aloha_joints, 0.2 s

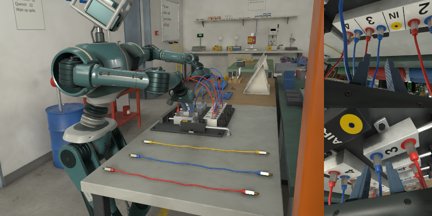R joints 83 -13 -98 86 -114 54 -149, 347 269 94, 15 53 -83, -96 26 -1, 28. L joints 75 101 -80 115 -76 45 157, 429 415 171, 58 -32 -75, 51 86 3, 28. Torso joints 418. Base. Camera 717 -1049 469, -35 90 -26, 93 36 -3
[1.311, 1.758, -1.402, 2.010, -1.332, 0.777, 2.740, 0.26, 1.446, -0.229, -1.707, 1.493, -1.985, 0.934, -2.595, 0.26, 0.418, 0.000, 0.000, 0.000]

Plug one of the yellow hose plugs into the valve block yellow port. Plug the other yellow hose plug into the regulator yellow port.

[1.356, 1.704, -1.279, 2.016, -1.380, 0.950, 2.721, 0.26, 1.487, -0.191, -1.674, 1.561, -1.952, 0.972, -2.576, 0.26, 0.419, 0.000, 0.000, 0.000]
